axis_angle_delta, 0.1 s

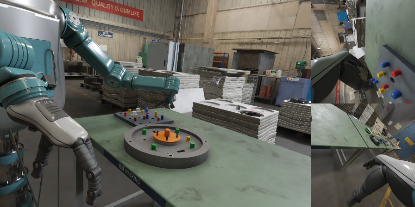R 473 -206 137, 0 0 -100, 100 0 0, 96, tips 15 -12 123, 21 106 124, 4 106 125. L 377 609 102, -72 31 -62, -39 -92 -1, 33, tips 15 -15 126, 16 -82 127, 5 -44 88. Base. Camera 693 -434 342, -31 93 -21, 94 34 9

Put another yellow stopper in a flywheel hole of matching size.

right position: 0.0 0.0 0.0
left gripper: 9.4; thumb: 0.1 2.7 -0.3; index: 0.8 -2.4 -0.3; middle: 0.0 -5.5 3.9
base: 0.0 0.0 0.0
